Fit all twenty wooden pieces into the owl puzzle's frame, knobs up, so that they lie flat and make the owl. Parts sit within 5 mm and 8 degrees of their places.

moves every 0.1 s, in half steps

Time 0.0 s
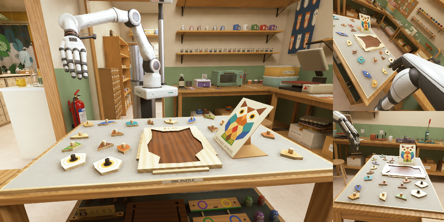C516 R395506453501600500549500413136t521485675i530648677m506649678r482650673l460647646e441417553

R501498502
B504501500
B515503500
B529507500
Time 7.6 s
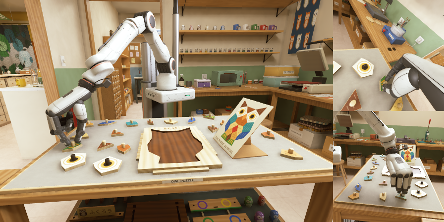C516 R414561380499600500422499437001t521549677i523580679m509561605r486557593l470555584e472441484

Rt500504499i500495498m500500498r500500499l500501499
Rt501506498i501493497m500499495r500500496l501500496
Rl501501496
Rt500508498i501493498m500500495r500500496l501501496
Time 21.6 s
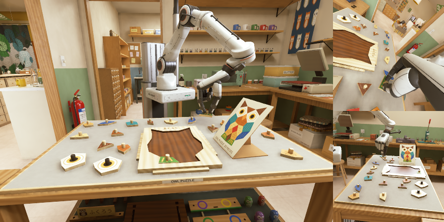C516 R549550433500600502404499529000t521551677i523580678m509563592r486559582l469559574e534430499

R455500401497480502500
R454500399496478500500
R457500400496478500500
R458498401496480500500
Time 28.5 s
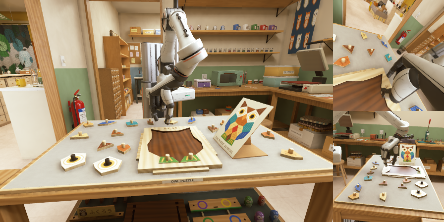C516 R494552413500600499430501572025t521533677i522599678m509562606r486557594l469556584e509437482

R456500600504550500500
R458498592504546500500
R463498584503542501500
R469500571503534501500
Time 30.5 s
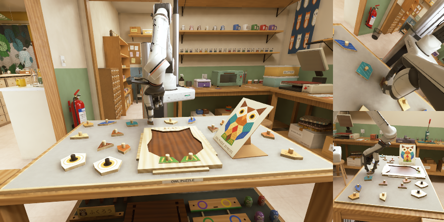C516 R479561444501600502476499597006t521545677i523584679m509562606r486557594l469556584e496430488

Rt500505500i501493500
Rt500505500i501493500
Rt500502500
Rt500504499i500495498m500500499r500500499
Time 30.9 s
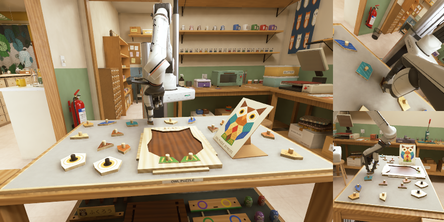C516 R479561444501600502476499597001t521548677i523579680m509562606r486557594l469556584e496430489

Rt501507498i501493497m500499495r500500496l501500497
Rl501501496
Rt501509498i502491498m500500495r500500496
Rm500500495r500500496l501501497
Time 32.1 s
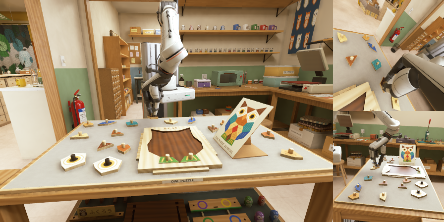C516 R483550432501600502434499575000t521549677i523578679m509563592r486559582l469558575e503427492

R534496411498426501500
R536498410498426501500
R534498411498428501500
R533498409497426499500
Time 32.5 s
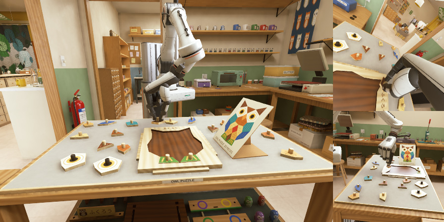C516 R492549410499600503403499523000t521549677i523578679m509563592r485560581l469558574e510429490

R531500410497426499500
R534498411496426500500
R534498411494426499500
R533498409496426498500
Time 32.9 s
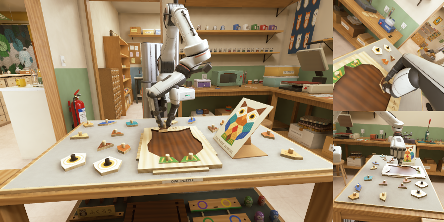C516 R499549390499600502405499468000t521549677i523578679m509563592r485560581l469558574e512430489

R531498410496428498500
R532498412494428499500
R531498413494428499500
R528498419496432498500
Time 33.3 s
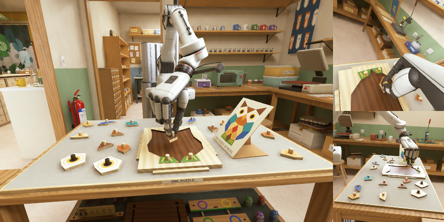C516 R505549373498600502430500429000t521549677i523578679m509563592r485560581l469558574e510433486

R523500427496440498500
R518506442495450496500
R513516457495460496500
R507520477496476498500
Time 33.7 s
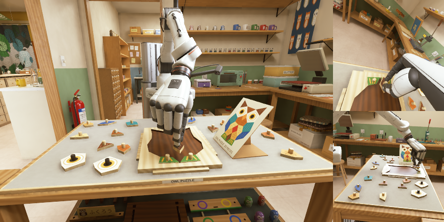C516 R510552359498600501465500406000t521549677i523578679m509563592r485560581l469558574e508438481

R503520493496490498500
R500514500
hold
R498502501499500498500
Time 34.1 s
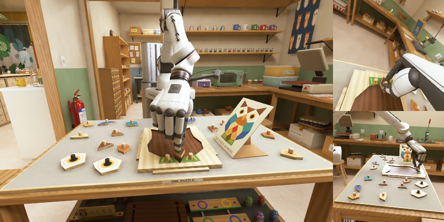C516 R510555358499600499467499406000t521549677i523578679m509563592r485560581l469558574e507439480

hold
hold
hold
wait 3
R499502506499504503500
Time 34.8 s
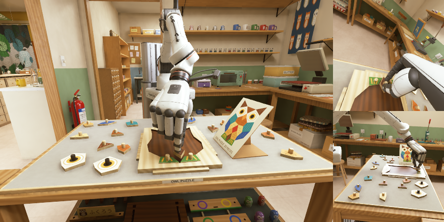C516 R510555358500600499467499406000t521549677i523578679m509563592r485560581l469558574e507439480

R497508507498508504500
R497512507
R499510503
R500508500
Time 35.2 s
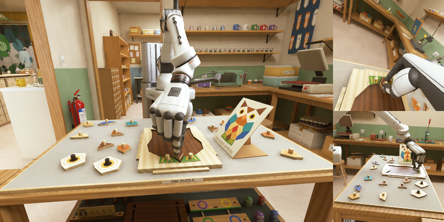C516 R510557359498600499464498407000t521549677i523578679m509563592r485560581l469558574e508440480

R500506500
R500506500
R499504498
R501502497
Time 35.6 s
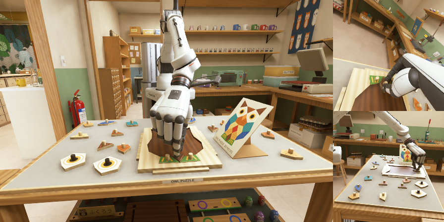C516 R510559358498600499464498407000t521549677i523578679m509563592r485560581l469558574e508441479

R501502497
hold
hold
hold
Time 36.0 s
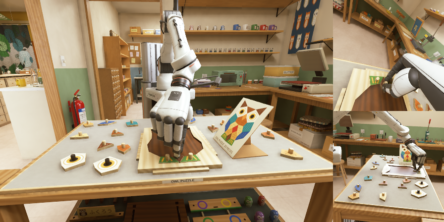C516 R510560358498600499464498407000t521549677i523578679m509563592r485560581l469558574e508442478

R499498503t501506498i500494498
R499500503t500502499i500498499
Rt500499500i500501500
Rt500499500
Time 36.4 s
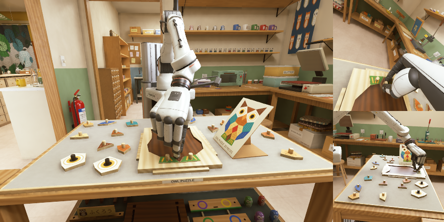C516 R510560358498600499464498407001t521548677i523579679m509563592r485560581l469558574e508442478

Rt500498500i500502500
R501494502t500498500i500502500
R501482502500502500500t500495500i499507500m500500502r500499502l500499502
R501468506500506500500t500491500i498513500m500501505r500500504l500500504
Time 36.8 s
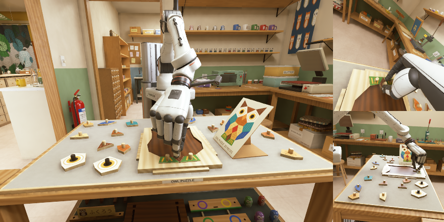C516 R510559358498600499463498407006t521545677i523582679m509563593r485560582l469558575e508441479

R507462526500522500500t500487500i498517500m500500506r500500505l500500505
R515464552500540500500t500489500i499513499m499501506r500500505l500500504
R524474577500554500500t501495500m499500503r500500504
R528488595500564500500t500500499m500500503l501500502
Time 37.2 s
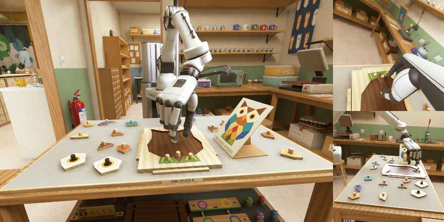C516 R513552370499600498435498424027t521532677i521599678m509564600r486560589l468558580e512435485

R532498605503568501500m500500503r500500503l501500502
R532500609503570501500t500501500
R532500609503570501500m500500502r500499502l501499501
R531502608504570500500m500499502l501499501
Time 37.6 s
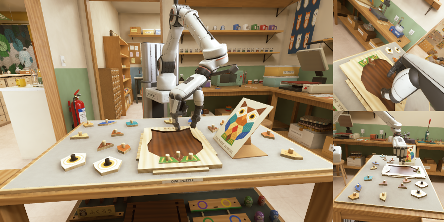C516 R520552393499600498406498466027t521533677i521600678m509563603r486559592l469557583e520431490

R531500608504570500500i500499500r500499501
R531502610504570500500m500499502r500499501l501499501
R531500608506570499500r500499501
R531502608506570499500r500499502l500499501
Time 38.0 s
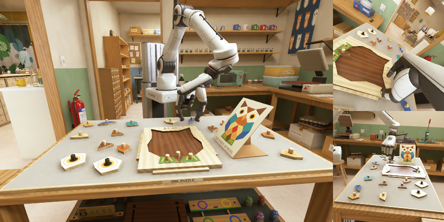C516 R527551416499600499402499518026t521534677i522600678m509562605r486558593l470556584e525431493

R529502607504570500500r500499501
R529502607503568498500
R526500599503564498500
R525498590505558497500
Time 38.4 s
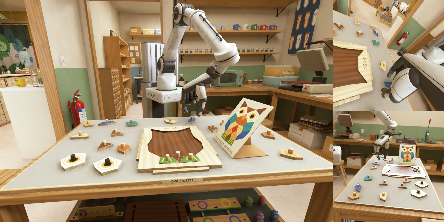C516 R533552438499600500422499562025t521534677i522600678m509562605r486557594l469555584e526429496

R520500575505548497500
R515502562503540498500
R510506543503530498500
R506508529503520498500
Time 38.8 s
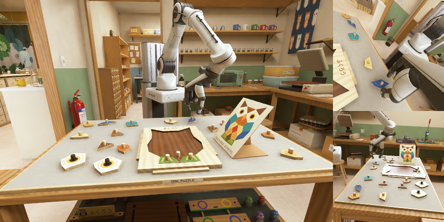C516 R536553449499600501441499581025t521534677i522600678m509562605r486557594l469555584e524426498

R502506515502512499500
R500502507
hold
R498500501
hold
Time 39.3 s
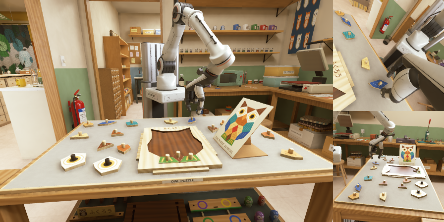C516 R536553451500600501444499583025t521534677i522600678m509562605r486557594l469555584e524427498

hold
R494508501t500503500i500497500
R490518499t500505500i500495500
R487524498502500499500t500505500i500495500
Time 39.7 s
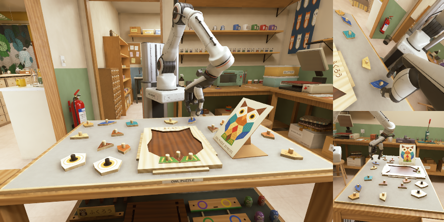C516 R535556450500600501444499583022t521536677i522597678m509562605r486557594l469555584e524427497

R489526497t500505500i500495500
R493522500t500504500i500495500
R497516502t500505500i500495500
R497510502t500504500i500494500
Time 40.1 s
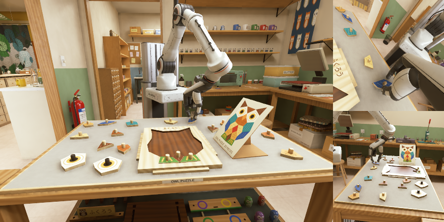C516 R534561450500600502444498583013t522542677i522591678m509562605r486557594l469555584e525430494

R498506501t500504500i500494500
Rt499505500i500494500
Rt500505500i501494500
Rt500505500i501494500
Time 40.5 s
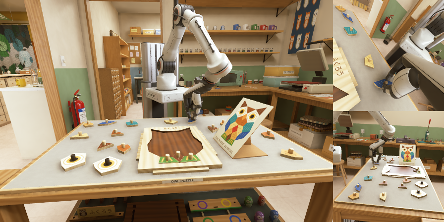C516 R534562450500600502444498583003t521548677i522584679m509562605r486557594l469555584e525430494

Rt500505500i501494500
R498498501t500502500
Rt500504498i500495498m500500499r500500499
Rt501506498i501493497m500500495r500500496l501501497
